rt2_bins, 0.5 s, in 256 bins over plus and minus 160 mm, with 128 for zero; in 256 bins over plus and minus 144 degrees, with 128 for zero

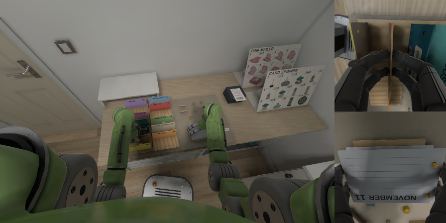R 465 -187 30, -1 1 -100, -26 97 1, 126, tips 18 -80 142, 18 85 139, -18 85 139, -18 -82 142. L 354 223 99, 0 0 -100, 97 26 0, 1, tips 18 9 146, 18 -8 147, -18 -8 147, -18 9 147. Base. Camera 98 7 855, 51 5 -86, 10 -99 0

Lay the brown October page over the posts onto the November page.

0 128 128 128 128 128 128 0 128 119 122 128 137 122 128 137 123 128 118 122 129 128 127 128 128 128 254 128 110 117 128 153 111 128 153 111 128 103 111 128 128 128
